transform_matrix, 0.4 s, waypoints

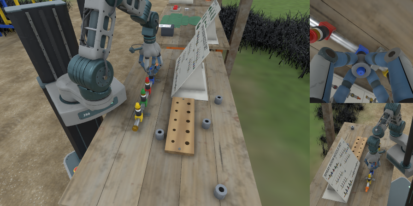R 82 391 99, 0 0 -100, -54 84 0, 28, tips 0 -23 157, 23 0 157, 0 24 157, -24 0 157. Base. Camera 776 -108 588, -61 46 -65, 61 79 -2
matrix: -0.839 -0.544 0.001 0.082 -0.544 0.839 0.004 0.391 -0.003 0.003 -1.000 0.099; gripper: 0.028; thumb: 0.000 -0.023 0.157; index: 0.023 0.000 0.157; middle: 0.000 0.024 0.157; ring: -0.024 0.000 0.157
base: 0.000 0.000 0.000

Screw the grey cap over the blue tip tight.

matrix: -0.949 0.314 0.004 0.083 0.314 0.949 0.002 0.391 -0.003 0.003 -1.000 0.100; gripper: 0.013; thumb: 0.000 -0.012 0.151; index: 0.002 0.000 0.147; middle: 0.000 0.003 0.147; ring: -0.004 0.000 0.147
